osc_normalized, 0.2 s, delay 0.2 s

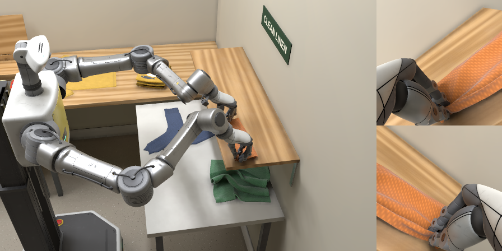R 799 -263 1118, 3 0 -100, 100 0 3, 0, tips 17 40 135, 26 53 135, 6 53 136, -11 51 131. L 796 -57 1118, 3 0 -100, -100 -1 -3, 0, tips 17 -41 135, 25 -55 136, 6 -56 136, -11 -51 132. Base. Camera 443 -1324 2194, 12 76 -64, 99 -15 0

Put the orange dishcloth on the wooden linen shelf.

[-0.052, 0.005, 0.023, 0.005, -0.014, -0.025, 1.00, 0.000, 0.000, 0.000, 0.000, 0.000, 0.000, 0.000, 0.000, 0.000, 0.000, 0.000, 0.000, 0.000, 0.000, 0.000, 0.000, 0.000, 0.000, 1.00, 0.000, 0.000, 0.000, 0.000, 0.000, 0.000, 0.000, 0.000, 0.000, 0.000, 0.000, 0.000, 0.000, 0.000, 0.000]
